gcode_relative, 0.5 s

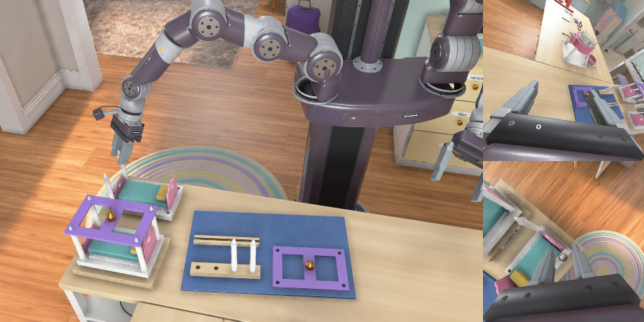R 129 -759 132, 23 -35 -91, -83 -55 0, 34. L 450 69 268, 67 -52 -53, -41 -85 32, 94. Base. Camera 1100 -484 1007, -72 6 -69, 8 100 0

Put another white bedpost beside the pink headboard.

T1 G91 G1 X16.0 Y8.5 Z49.4 A-1.0 B-0.8 C-0.5 S34.3
